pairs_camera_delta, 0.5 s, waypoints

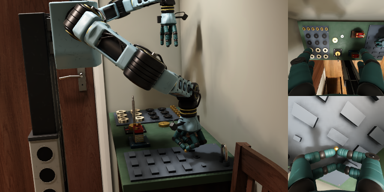R 166 199 1295, 6 98 21, -67 -12 74, 2, tips 19 -9 109, 19 9 109, -19 6 108, -19 -6 108. L 113 -241 1621, 5 98 21, 14 20 -97, 112, tips 19 66 131, 19 -66 131, -19 -66 131, -19 66 131. Base. Camera 1305, -5 -98 -21

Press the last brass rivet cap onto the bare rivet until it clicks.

R: position x=-76 y=-41 z=+68 rotation rx=-1.3 ry=-23.3 rz=-4.7 grip=-2 thumb thumb_x=+0 thumb_y=+4 thumb_z=-3 index index_x=+0 index_y=-8 index_z=-5 middle middle_x=+0 middle_y=-5 middle_z=-3 ring ring_x=+0 ring_y=+5 ring_z=-3 | L: position x=+0 y=+0 z=+0 rotation rx=+0.0 ry=+0.0 rz=-0.1
